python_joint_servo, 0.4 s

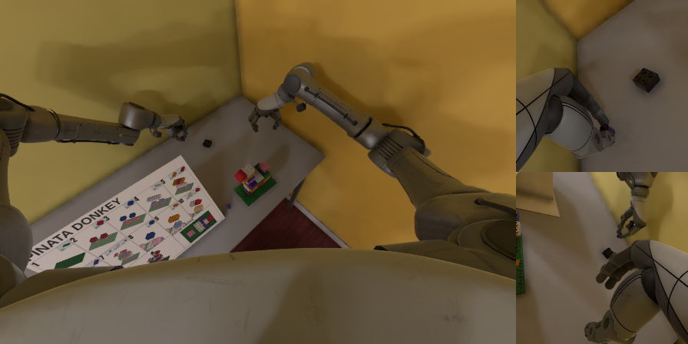R joints 46 32 -41 93 76 -73 -35, 644 -72 154, 0 0 -100, 8 100 0, 58, tips 13 14 134, 26 88 135, 7 88 135, -10 44 71. L joints 69 54 -118 70 7 10 87, 710 306 48, 0 0 -100, -76 65 0, 1, tips 17 -38 134, 18 -64 135, 7 -47 70, -11 -45 62. Torso joints 791. Base. Camera 124 -3 713, 49 -4 -87, -7 -100 0
right.servo_j([0.807, 0.566, -0.720, 1.630, 1.327, -1.281, -0.604])
right.gripper.move(0.058)
right.move_thumb(0.013, 0.014, 0.134)
right.move_index(0.026, 0.088, 0.135)
right.move_middle(0.007, 0.088, 0.135)
right.move_ring(-0.010, 0.044, 0.071)
left.servo_j([1.206, 0.948, -2.053, 1.230, 0.116, 0.178, 1.513])
left.gripper.move(0.001)
left.move_thumb(0.017, -0.038, 0.134)
left.move_index(0.018, -0.064, 0.135)
left.move_middle(0.007, -0.047, 0.070)
left.move_ring(-0.011, -0.045, 0.062)
torso.move(0.791)
base.move(0.000, 0.000, 0.000)

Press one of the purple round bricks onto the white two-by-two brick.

right.move_thumb(0.012, 0.014, 0.134)
right.move_middle(0.007, 0.089, 0.135)
left.servo_j([1.407, 1.035, -2.166, 1.393, 0.017, 0.320, 1.491])
left.gripper.move(0.000)
left.move_thumb(0.018, -0.054, 0.129)
left.move_index(0.020, -0.049, 0.130)
left.move_middle(0.007, -0.048, 0.068)
left.move_ring(-0.011, -0.046, 0.061)
